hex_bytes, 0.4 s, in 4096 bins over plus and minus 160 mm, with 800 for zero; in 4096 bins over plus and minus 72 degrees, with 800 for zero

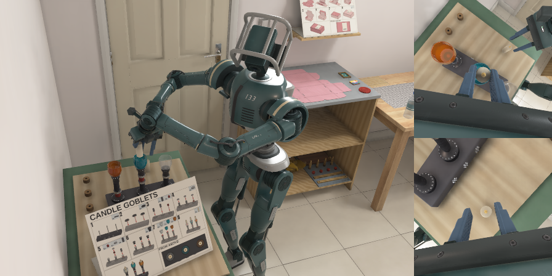R -248 1141 1557, -16 87 -47, -95 0 32, 41. L -245 954 1360, -33 86 38, 75 -1 66, 24. Base. Camera 2115, 2 56 83, 100 -3 0

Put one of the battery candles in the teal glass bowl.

800800800800800800A157377F8962800800800DE4800800800
